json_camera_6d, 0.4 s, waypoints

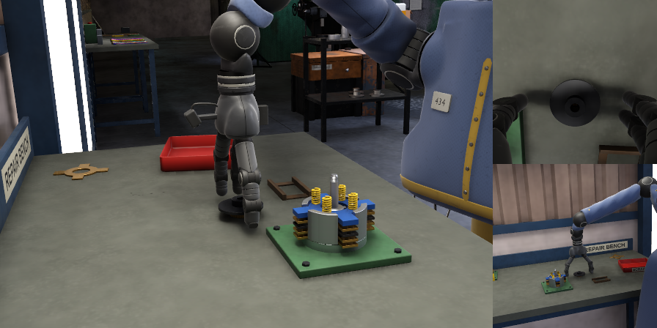R -11 56 967, 3 96 27, -24 -25 94, 137, tips 0 -80 177, 15 79 179, -15 78 179. Base. Camera 347, -4 -96 -27
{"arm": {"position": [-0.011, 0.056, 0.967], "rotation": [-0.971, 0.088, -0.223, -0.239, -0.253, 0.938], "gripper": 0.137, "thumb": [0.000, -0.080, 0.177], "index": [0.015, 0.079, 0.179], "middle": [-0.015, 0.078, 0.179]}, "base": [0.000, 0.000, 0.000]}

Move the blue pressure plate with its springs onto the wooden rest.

{"arm": {"position": [-0.004, -0.013, 0.939], "rotation": [-0.971, 0.089, -0.223, -0.238, -0.254, 0.937], "gripper": 0.132, "thumb": [0.000, -0.078, 0.176], "index": [0.015, 0.076, 0.178], "middle": [-0.015, 0.075, 0.178]}, "base": [0.000, 0.000, 0.000]}
